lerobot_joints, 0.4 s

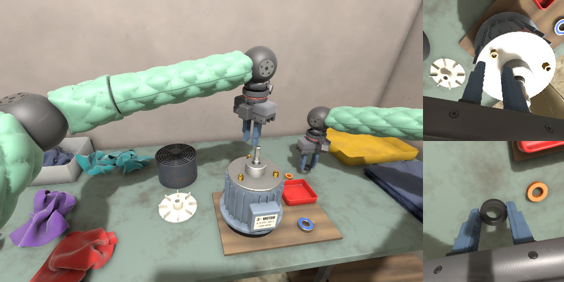R joints -40 100 28 105 93 -76 33, 640 -646 56, -1 0 -100, 22 98 0, 35. L joints 96 -4 -81 90 96 -99 -155, 600 -337 264, 0 0 -100, -95 -32 0, 23. Torso joints 623. Camera 147 -42 567, 81 -31 -50, -36 -93 0
{"right_j1.pos": -40.3, "right_j2.pos": 99.7, "right_j3.pos": 27.9, "right_j4.pos": 105.4, "right_j5.pos": 93.5, "right_j6.pos": -75.7, "right_j7.pos": 33.2, "right_grip.pos": 31, "left_j1.pos": 96.4, "left_j2.pos": -4.3, "left_j3.pos": -80.6, "left_j4.pos": 90.5, "left_j5.pos": 96.1, "left_j6.pos": -98.6, "left_j7.pos": -155.4, "left_grip.pos": 21, "t1.pos": 623.4}

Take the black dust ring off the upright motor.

{"right_j1.pos": -44.2, "right_j2.pos": 100.7, "right_j3.pos": 26.9, "right_j4.pos": 105.0, "right_j5.pos": 92.4, "right_j6.pos": -70.4, "right_j7.pos": 33.7, "right_grip.pos": 47, "left_j1.pos": 96.2, "left_j2.pos": -4.5, "left_j3.pos": -80.7, "left_j4.pos": 90.4, "left_j5.pos": 96.0, "left_j6.pos": -98.5, "left_j7.pos": -156.7, "left_grip.pos": 21, "t1.pos": 624.4}
